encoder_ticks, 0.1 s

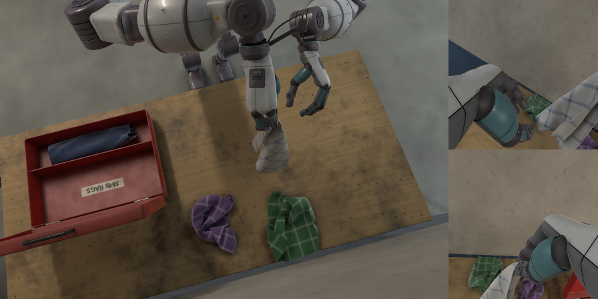R joints 153 22 -86 78 69 -90 85, 897 -9 1258, 24 16 -96, 88 -46 14, 0, tips 23 51 154, 29 66 156, 7 58 153. L joints 91 43 -35 122 37 -81 106, 808 134 1050, 47 -66 -58, -81 -58 0, 30, tips 22 -33 153, 30 -83 154, 6 -83 154. Torso joints 279. Base. Camera 1165 -187 2020, -29 6 -96, 30 95 -4
3794,2298,1070,2940,2828,1019,3018,0,23,51,154,29,66,156,7,58,153,3084,2541,1653,3438,2465,1124,3259,30,22,-33,153,30,-83,154,6,-83,154,279,0,0,2048

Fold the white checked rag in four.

3799,2275,1059,2915,2815,985,3061,0,25,84,139,29,41,145,7,50,148,3123,2503,1617,3454,2410,1008,3312,30,22,-32,153,30,-83,155,6,-83,154,279,0,0,2048
